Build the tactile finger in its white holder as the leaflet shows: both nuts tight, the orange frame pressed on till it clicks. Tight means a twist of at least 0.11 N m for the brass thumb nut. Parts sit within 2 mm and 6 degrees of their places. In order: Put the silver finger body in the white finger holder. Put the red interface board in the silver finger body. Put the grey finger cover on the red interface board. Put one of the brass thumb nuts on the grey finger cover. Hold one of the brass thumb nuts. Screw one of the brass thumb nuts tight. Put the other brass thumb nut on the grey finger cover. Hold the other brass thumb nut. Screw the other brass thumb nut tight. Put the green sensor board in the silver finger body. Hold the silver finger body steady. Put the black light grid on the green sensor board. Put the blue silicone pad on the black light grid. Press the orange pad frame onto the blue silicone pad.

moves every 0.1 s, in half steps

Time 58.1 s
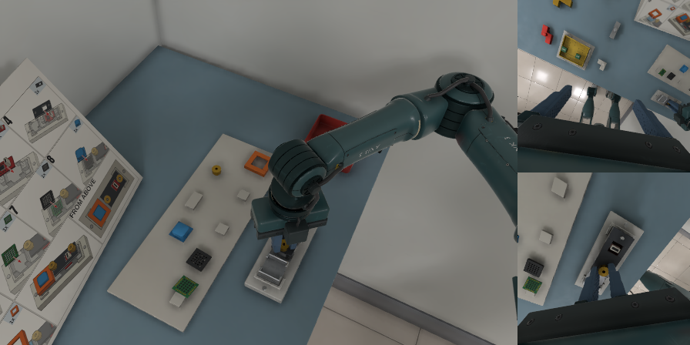C553 R516674340500600500596500527022e582623377 L469606250500600500522500598110e515564192

hold
hold
R500496500
R500474500
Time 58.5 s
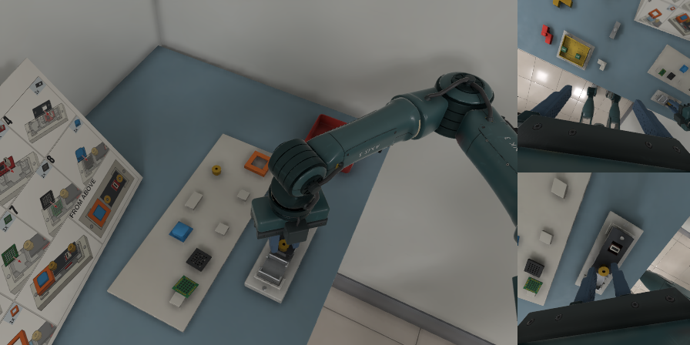C553 R516673340500600500597500526027e582623377 L469606250500600500522500598110e515564192

R497454502500498500500
R487460515500486500500
R476480534500470500504
R467498551500450500500
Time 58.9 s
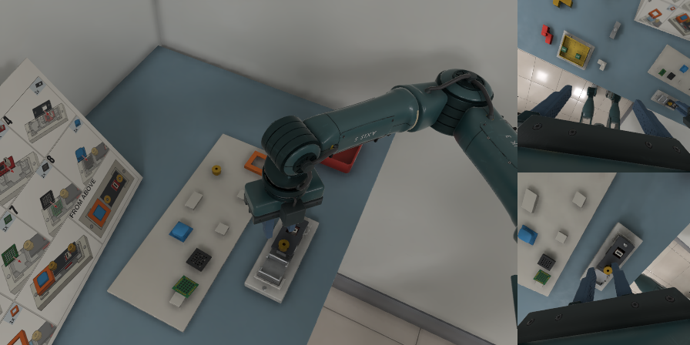C553 R512666344500600500591500541031e581622377 L469606250500600500522500598110e515564192

R460506559500434500500
R457508562501422502500e485496497
R455510563501412502500e478494494
R456510564501408502500
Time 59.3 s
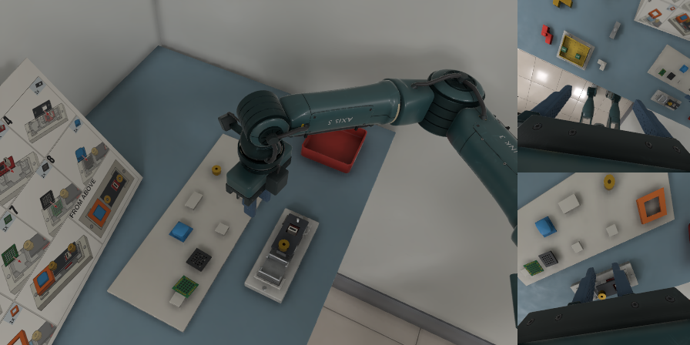C553 R503668357500600500554500584031e577621376 L469606250500600500522500598110e515564192

R456512564501402502500
R456512564501402502500
R457512562501402502500
R457512562501406502500
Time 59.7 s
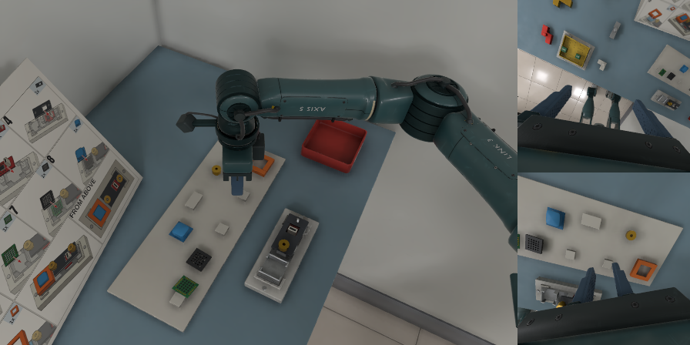C553 R494671370500600499487501599031e570622374 L469606250500600500522500598110e515563192

R457512562501412502500
R460512559503418500500
R463512554503428500500
R474514538501450502500
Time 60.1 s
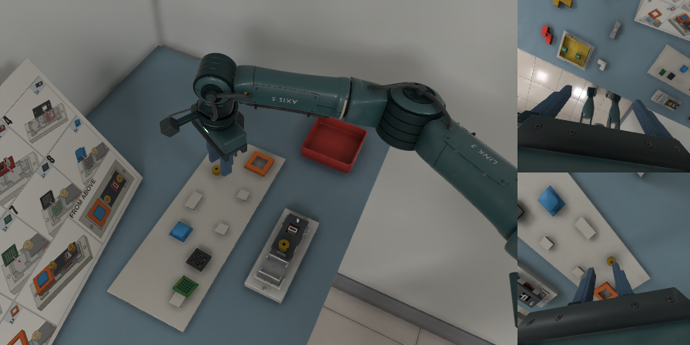C553 R485673382501600499437501577031e561622369 L469606250500600500522500598110e515563192

R483514524501470502500
R491510512501486502500
hold
hold
hold
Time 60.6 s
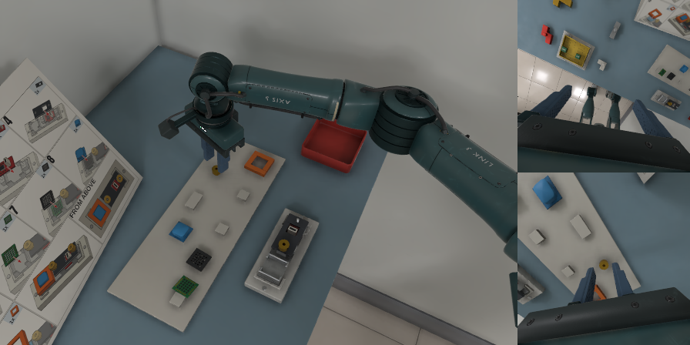C553 R484675384500600500430500571031e558622367 L469606250500600500522500598110e515563192

R500510500
R500520500
R500524500
R500522500
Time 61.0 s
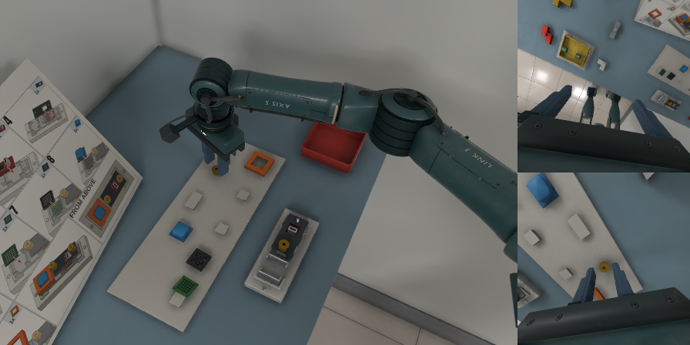C553 R484678384500600500430500571031e558624367 L469606250500600500522500598110e515563192

R500516500
R500512500
hold
hold
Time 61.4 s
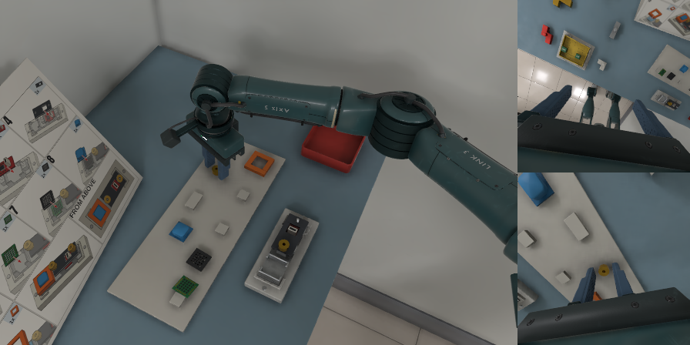C553 R484681384500600500430500571031e558625367 L469606250500600500522500598110e515563192

R500500500502500499469
hold
R500500500500500500500
hold
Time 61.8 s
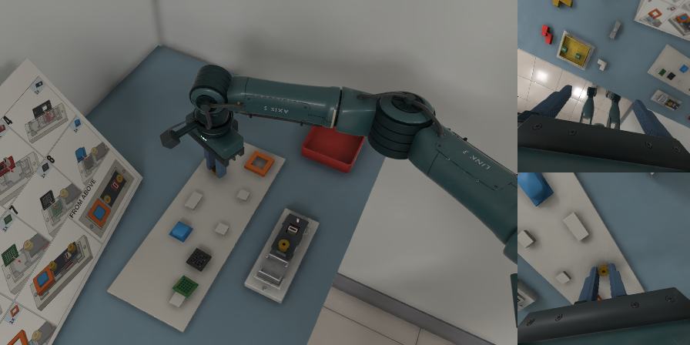C553 R484681384500600500430500571018e558625367 L469606250500600500522500598110e515563192

hold
hold
R500480500
R503462498500498500500
